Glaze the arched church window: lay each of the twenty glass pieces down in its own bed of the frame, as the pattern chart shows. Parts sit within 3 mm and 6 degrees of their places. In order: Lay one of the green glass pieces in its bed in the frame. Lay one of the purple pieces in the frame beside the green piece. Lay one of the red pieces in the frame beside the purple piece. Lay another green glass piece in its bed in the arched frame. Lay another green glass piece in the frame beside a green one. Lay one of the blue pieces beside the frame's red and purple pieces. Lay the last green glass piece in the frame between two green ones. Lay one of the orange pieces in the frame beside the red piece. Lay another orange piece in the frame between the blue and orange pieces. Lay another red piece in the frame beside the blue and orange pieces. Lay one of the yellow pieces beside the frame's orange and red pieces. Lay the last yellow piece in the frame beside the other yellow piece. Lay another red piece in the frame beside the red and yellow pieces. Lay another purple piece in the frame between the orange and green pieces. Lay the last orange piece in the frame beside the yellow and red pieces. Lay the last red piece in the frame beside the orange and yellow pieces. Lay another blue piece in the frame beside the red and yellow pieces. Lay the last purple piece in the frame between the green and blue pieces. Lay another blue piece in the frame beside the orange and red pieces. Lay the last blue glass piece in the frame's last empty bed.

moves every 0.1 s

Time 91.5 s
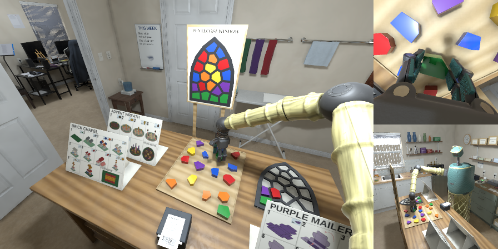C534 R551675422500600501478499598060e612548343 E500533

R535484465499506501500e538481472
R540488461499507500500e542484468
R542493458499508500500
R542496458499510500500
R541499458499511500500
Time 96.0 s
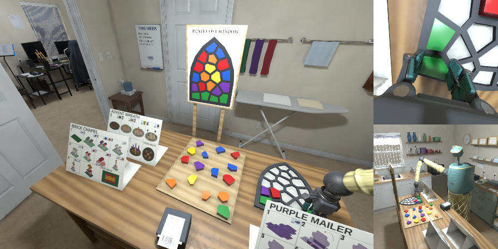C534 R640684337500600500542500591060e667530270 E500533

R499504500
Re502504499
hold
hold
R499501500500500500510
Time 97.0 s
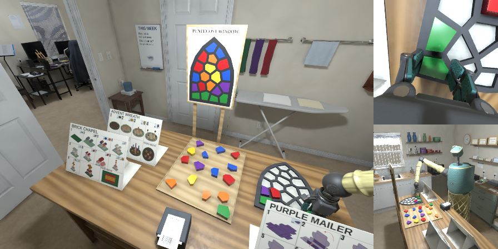C534 R640685336500600500542500591067e668530271 E500533

R497485501500501500500
R493479503e496488493
R484478509500504500489e493487500
R472481517500509500500e488488515
R462485523499513500500e483488529
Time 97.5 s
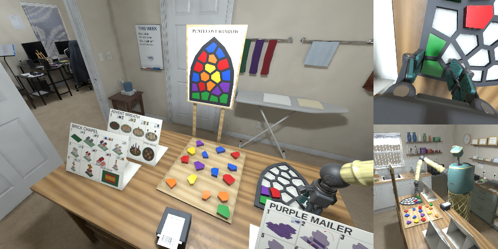C534 R633675341500600500549500587056e664524272 E500533

R456488528499516500500e478489538
R452492530500520500500e473489544
R451495530501522500500e468490547
R451497530500524500500e463490548
R450499531500525501500e460492547
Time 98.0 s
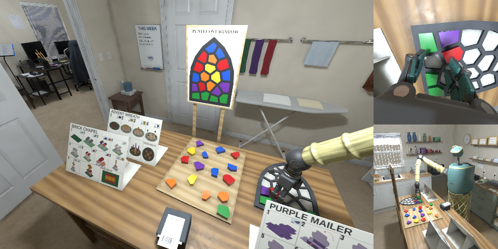C534 R607672357501600499578500563055e647517297 E500533

R450499531501526501500e457493545
R450499530501527501500e455493542
R450499531500527501500e453495540
R450499531500526500500e452497537
R451499532501525500500
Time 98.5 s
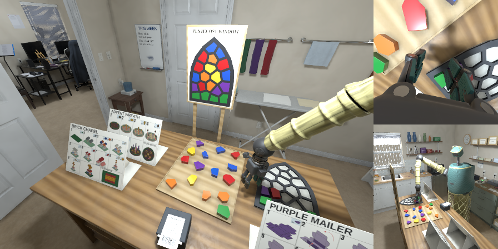C534 R579672373501600499598499517055e620514320 E500533

R451499531501524501500
R450500531501522501500e454503528
R451502530500520500500e457505525
R455504528500517500500e458508523
R459506527501514500500e462509520
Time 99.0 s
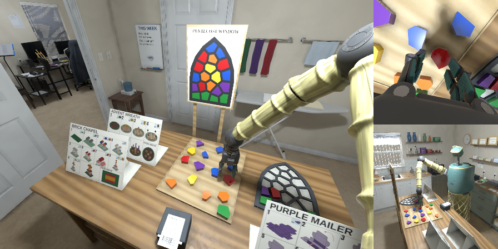C534 R552673389501600499597499477055e594516335 E500533

R465507522501509501500
R473509516501504501500
R482510512
R492511506
R497510502
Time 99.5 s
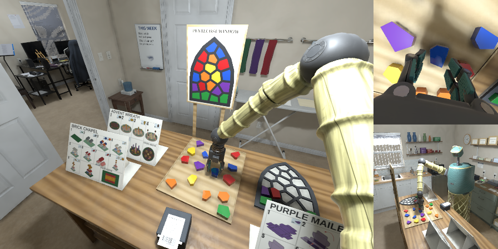C534 R539678397500600500595500469055e583522342 E500533

R500507500500500500500
R501503500
R500501500
hold
hold
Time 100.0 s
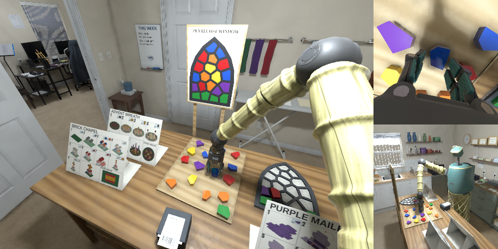C534 R539680398500600500595500469056e582523343 E500533

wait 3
R501500500
R502501500
hold
R500500500
hold
hold
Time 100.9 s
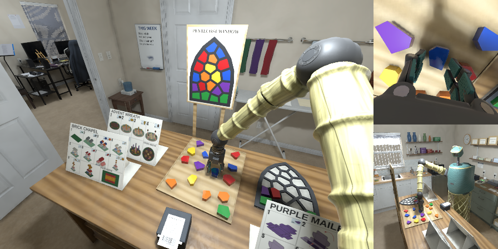C534 R539681398500600500595500469056e582524343 E500533

R501503501500499500500
R503506501500498500500
R503509501
R501510500
R499508499
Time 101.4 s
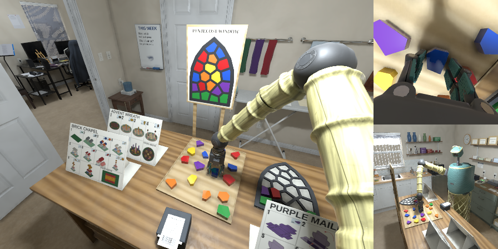C534 R540685398500600500596500470055e582526345 E500533

R499504500
R499502500
hold
hold
R500499500500500500479
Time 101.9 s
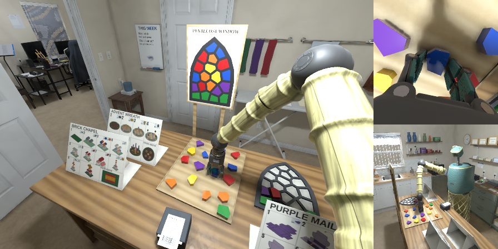C534 R540686398500600500596500470055e582527345 E500533

hold
hold
hold
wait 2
R500494500
R500488500e506493495
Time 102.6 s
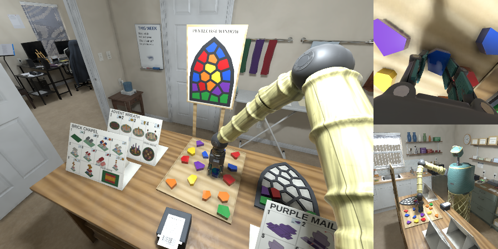C534 R540685398500600500596500470045e582526345 E500533

R500479499e509488492
R504474498500498500500e512484489
R516475496500486500500e527487485
R528480494500473500500e543495483
R533487493500467500500e548502483
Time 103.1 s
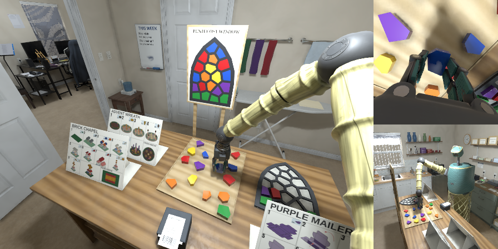C534 R547673397500600500600500491045e595520338 E500533

R532492494500465500500e546507484
R528496494500465500500e541510485
R525496494500465500500e537510486
R524497494500465499500e535511486
R524498495500466500500
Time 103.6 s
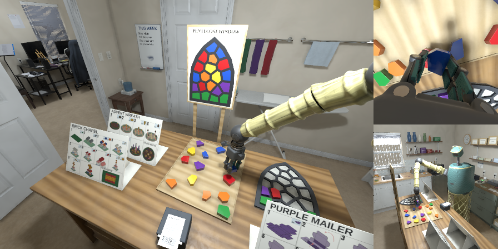C534 R563670394500600500583500556045e618525330 E500533

R524500495500466500500
R523500495500465500500e530512485
R522499495500464500500e529513485
R522499495500465499500e527513485
R522500495500465500500
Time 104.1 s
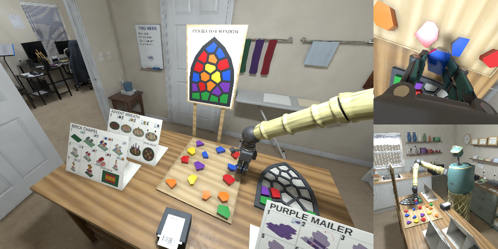C534 R576670391500600500530500595045e634532321 E500533

R523500495500465500500
R524499495501465500500
R524499495501465500500e524512482
R525500494500465500500e524514481
R526501494500465499500e522512481
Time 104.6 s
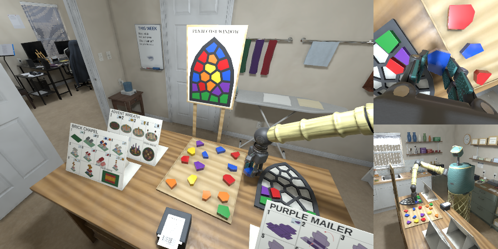C534 R590670389499600500464500593045e648539312 E500533

R528502494500465499500e522513480
R531503494500465500500
R534506493500469500500
R536509492500474500500
R529514493500485500500
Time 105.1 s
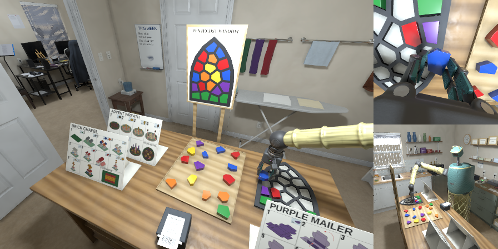C534 R608673385500600500417500556045e659546300 E500533

R518517496e508512494
R507515498e503510501
R501512500
R499508500
R499504500
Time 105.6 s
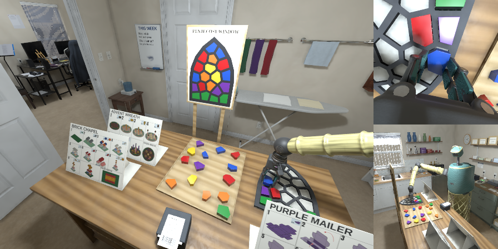C534 R613681384500600499415500553045e661551300 E500533

R499501500
R500500499
R500500499
hold
R499499500
hold
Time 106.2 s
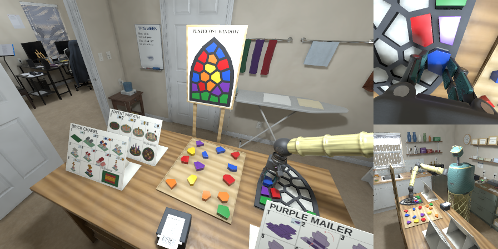C534 R613682384500600500415500553045e661551300 E500533

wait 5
R498499499
hold
R499499500
hold
hold
R499500499
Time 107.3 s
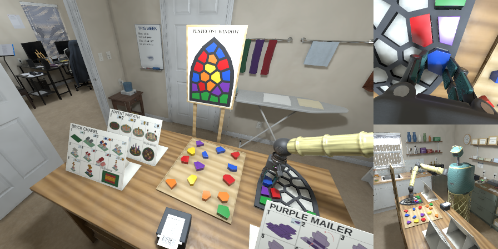C534 R613682384500600500415500553045e661551300 E500533

R498502499500499500500
R498502500
R498502500
R499503500
R500504499
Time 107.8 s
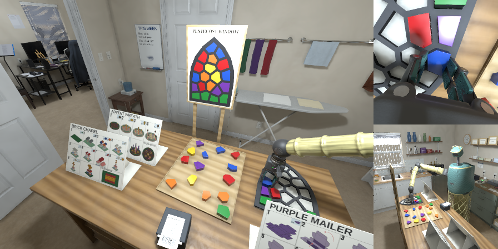C534 R612684384500600500415500552045e660552301 E500533

R499505499
R499505499
hold
R499501499
hold
hold
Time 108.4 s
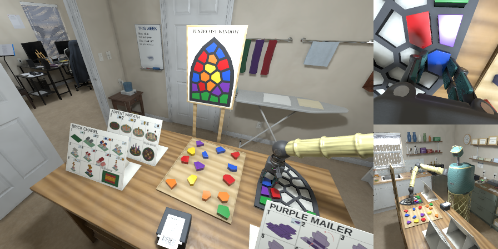C534 R612686384500600500415500552045e660552302 E500533

R499501499500500500510
R499501499500500500506
hold
hold
R499496500
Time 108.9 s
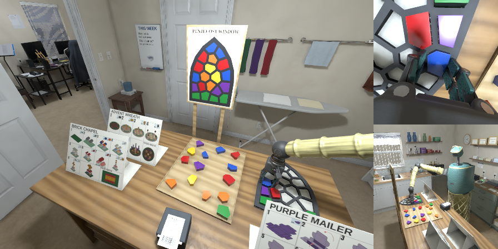C534 R612686384500600500415500552051e660552302 E500533

R499491500
R496485500500501500500
R491479501500504500500e501493495
R479478502500513500519
R465481503500525500500
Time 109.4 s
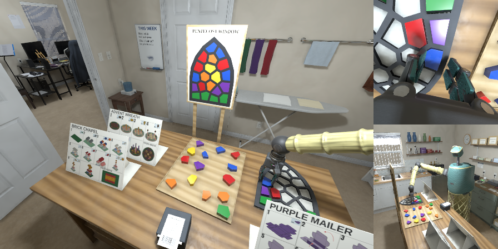C534 R608677384500600500420500560058e659548301 E500533

R457486505500533500500
R456491504499536500500e475483524
R460494501499536500500e476486522
R464496499500536500500e476486520
R465497498500537500500e476486519
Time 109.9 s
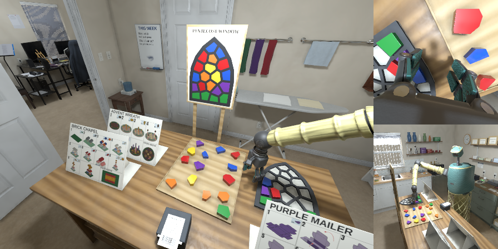C534 R586673385500600500474500597070e646538313 E500533

R466498496500537500500e476486518
R467499494500537500500e476485516
R469499492500536501500
R471499490500537501500
R472500487500537500500e473483512
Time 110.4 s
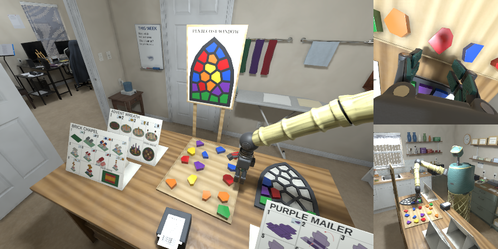C534 R568672382500600500543500590070e631530322 E500533

R473500484500536500500
R475499481499536500500
R476498479500537501500e472480508
R477500476500537501500e471480507
R479500473499537500500e467478506
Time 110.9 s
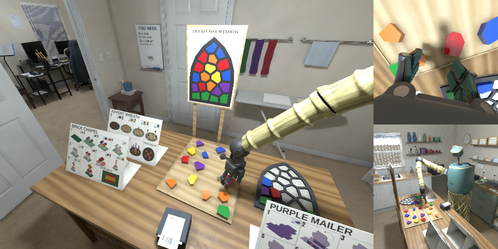C534 R555673371500600501591500541070e615519327 E500533

R481500471499537500500e463478505
R481500469500536500500e458476504
R482502465500536500500e451475504
R484503464499534500500e446477504
R486504467499529500500e443480503
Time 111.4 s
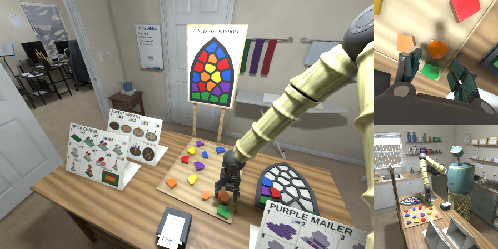C534 R545673353500600500596500474070e588505330 E500533

R488505469500525500500e443484502
R489506470500518500500e459493503
R491509471499509500500e485504506
R494511479e504512509
R497512490e508514510
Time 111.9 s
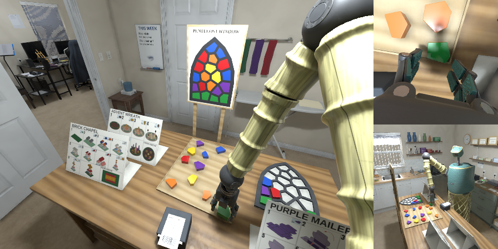C534 R540677338501600500586499449070e571503333 E500533

R498510497500500501500e505511508
R499507498e502508505
R499503499e501504503
R500501500e501502501
hold
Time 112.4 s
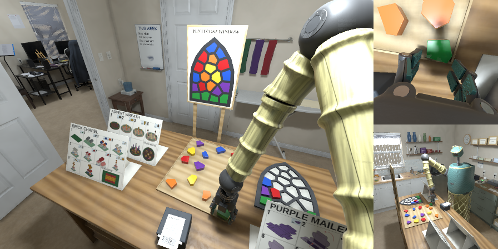C534 R539681337500600500586500448070e573507335 E500533

hold
hold
R500500500
R502500501500499500500
R504501503
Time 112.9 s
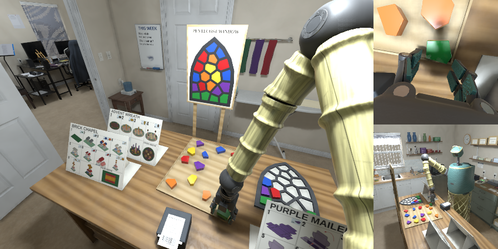C534 R540681337500600500586500449070e573507335 E500533

R503503502
R501506500
R500509500
R500510500
R500507500
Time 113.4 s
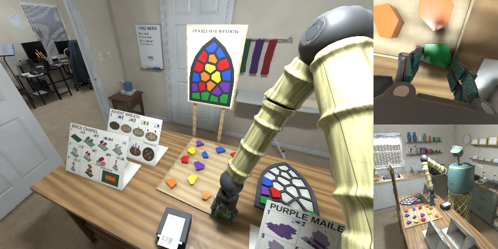C534 R541685338500600500586500449070e575511337 E500533

R499504500
hold
hold
R500499500500499500479
hold
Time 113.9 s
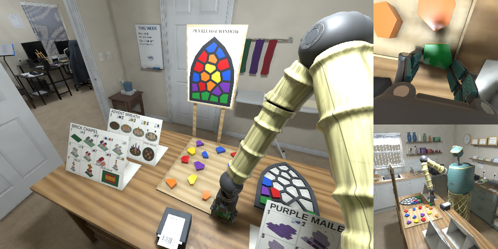C534 R541686338500600500586500450070e576512338 E500533

hold
hold
hold
hold
hold
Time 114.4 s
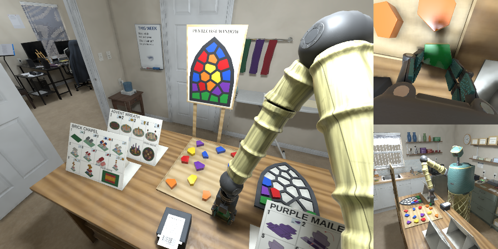C534 R541686338500600500587500450061e576512338 E500533

hold
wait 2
R500495499
R500489500
R500480502e477474486
R502474505e475469481
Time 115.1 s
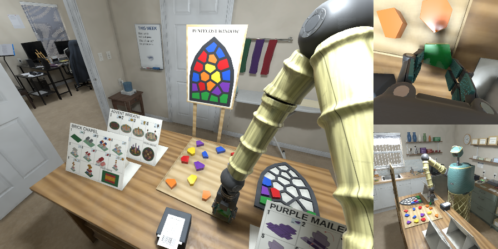C534 R541680338499600500587500450061e571506335 E500533

R507478514500496499500e504480484
R512486523500492499500e538497490
R516491528500491500500e556507492
R520492534500488501500e563514492
R522492539500484500500e564519491
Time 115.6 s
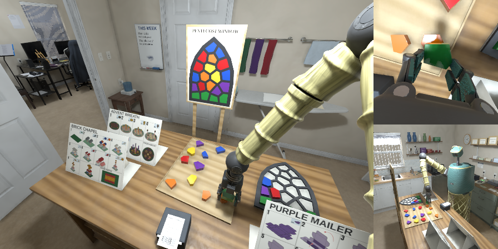C534 R549673353500600499594500466061e591505328 E500533

R526492543501480500500e560523490
R532493547501475500500e557526489
R540495547501472500500e554529488
R547497541501470500500e553529484
R552498528501469500500e551526479
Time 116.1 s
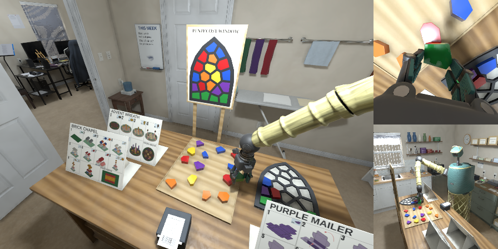C534 R570670377499600499599501516061e624520321 E500533

R557499508501469499500e550520471
R558500490502469499500e549515462
R554502474501470500500e547511456
R549503463501472500500e544510452
R545504457501475499500e541509449
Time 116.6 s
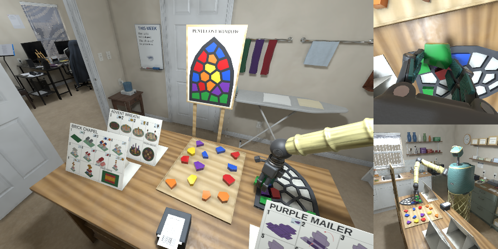C534 R601671367499600500576500566061e652529300 E500533

R541505455500478499500e536510449
R536506456499482499500e531511451
R528509463500488499500e523510460
R520513473e514508475
R512514483e507507490
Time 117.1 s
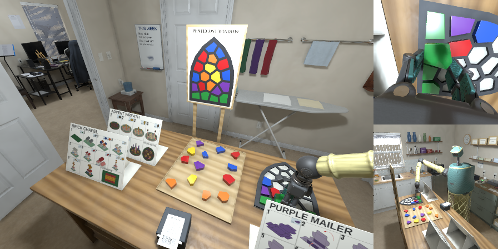C534 R618676348500600501559500581061e668535276 E500533

R504514492e502506501
R500511497
R499507499
R499503500
hold
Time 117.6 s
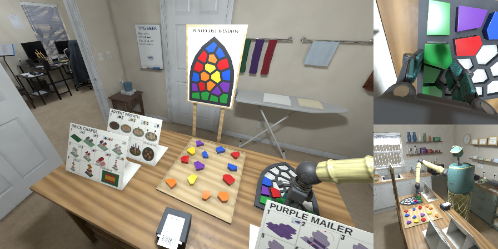C534 R619681347500600500559500581061e668538278 E500533

R499500500
hold
hold
hold
R499501500
R499503500
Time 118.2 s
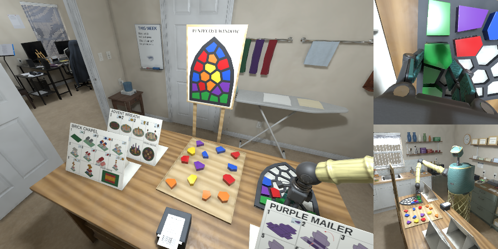C534 R619682347500600500559500581061e668538278 E500533

R499503500
R499502500
R499503500
R499504500
R499505500
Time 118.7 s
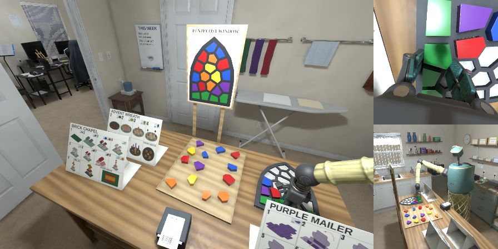C534 R619684347500600500559500581061e668539280 E500533

R500505500
hold
R500501499
hold
hold
R500502499500499500510
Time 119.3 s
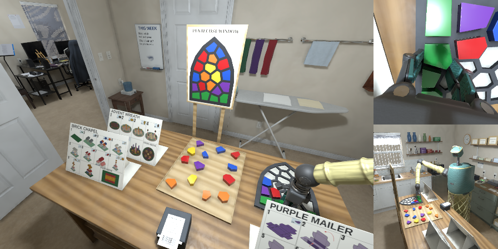C534 R619685347500600500559500581061e668539280 E500533

R500502499500499500507
hold
R499499500
R499496500e501500498
R499491500e502497494
